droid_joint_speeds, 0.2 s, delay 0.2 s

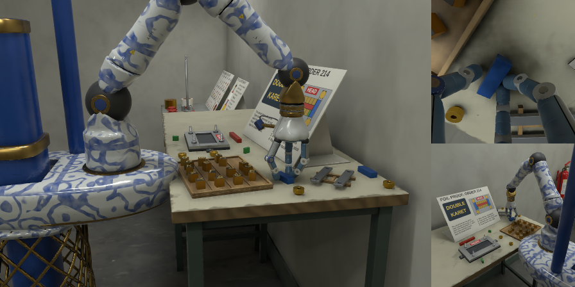R joints 15 31 5 105 -4 45 -25, 505 -87 20, -1 0 -100, 96 29 -1, 20, tips 0 -37 147, 7 4 147, -8 4 147. Torso joints 507. Base. Camera 195 -1003 359, 13 96 -26, 99 -14 -2

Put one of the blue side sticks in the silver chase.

[0.00, 0.00, 0.00, 0.00, 0.00, 0.00, 0.00, 0.91, 0.000, 0.056, 0.000, 0.000, 0.000, 0.000, 0.000, 0.000, 0.000, 0.000, 0.000, 0.000, 0.00]
